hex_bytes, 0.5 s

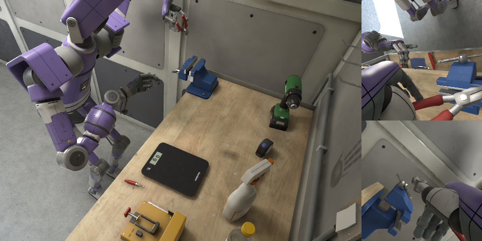R -65 712 911, 99 -13 6, -6 0 100, 0, tips 64 96 79, 20 43 116, 4 54 125, -12 53 120. L 36 509 1100, 80 51 -32, 60 -65 46, 29, tips 15 -17 124, 15 -77 125, 7 -45 63, -10 -43 55. Camera 1693, 5 72 69, 100 -6 0

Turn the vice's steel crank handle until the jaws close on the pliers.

893A117EF677974799FFF8008008007FE7FC80E80080080080080C80C99590F8D76C271E330D9E800800800800800800800800800800800800
